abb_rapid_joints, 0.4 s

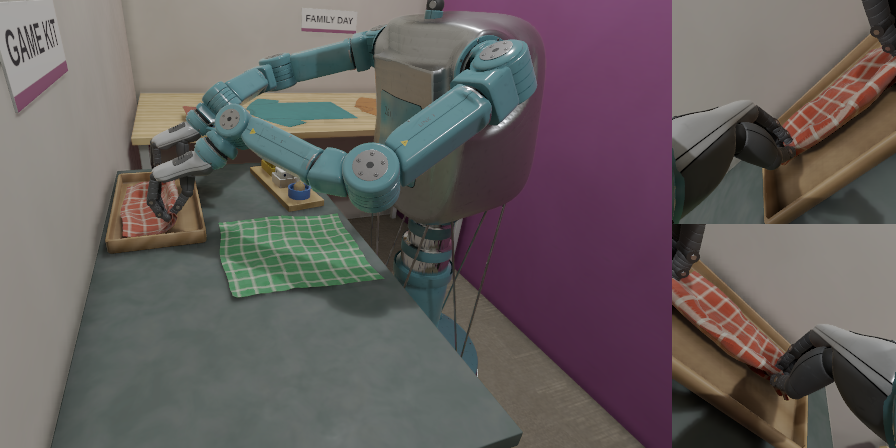R joints 82 29 -85 84 30 -60 69, 673 -135 40, 19 0 -98, 98 2 19, 0, tips 17 36 123, 21 50 124, 5 44 124. L joints 66 12 -59 78 12 -72 55, 669 61 40, 19 0 -98, -98 -2 -19, 0, tips 17 -43 122, 22 -55 125, 4 -52 124. Torso joints 238. Base. Camera 637 860 425, -33 -82 -46, -94 34 7
T_ROB_R: MoveAbsJ [81.8,29.0,-84.7,83.7,29.8,-59.6,68.6], vmax, fine, tool0;
T_ROB_R: g_MoveTo 0.0;
T_ROB_R: Set_thumb [16.6,36.4,122.7];
T_ROB_R: Set_index [20.7,49.9,124.1];
T_ROB_R: Set_middle [5.2,44.2,124.4];
T_ROB_L: MoveAbsJ [65.5,11.8,-58.6,77.8,11.9,-72.1,55.4], vmax, fine, tool0;
T_ROB_L: g_MoveTo 0.0;
T_ROB_L: Set_thumb [16.6,-43.0,122.5];
T_ROB_L: Set_index [21.6,-55.4,125.2];
T_ROB_L: Set_middle [4.3,-51.9,124.1];
Set_torso [237.6];
Set_base [0.0,0.0,0.0];

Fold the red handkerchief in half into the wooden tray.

T_ROB_R: MoveAbsJ [80.8,30.2,-85.5,86.6,29.0,-60.7,70.2], vmax, fine, tool0;
T_ROB_R: Set_thumb [16.7,47.7,118.8];
T_ROB_R: Set_index [20.1,42.5,120.2];
T_ROB_R: Set_middle [5.1,40.4,122.2];
T_ROB_L: MoveAbsJ [63.5,12.9,-58.9,81.0,11.5,-73.7,56.4], vmax, fine, tool0;
T_ROB_L: Set_thumb [17.1,-55.3,117.3];
T_ROB_L: Set_index [20.4,-44.3,120.9];
T_ROB_L: Set_middle [4.9,-49.0,122.9];
Set_base [0.0,0.2,0.0];
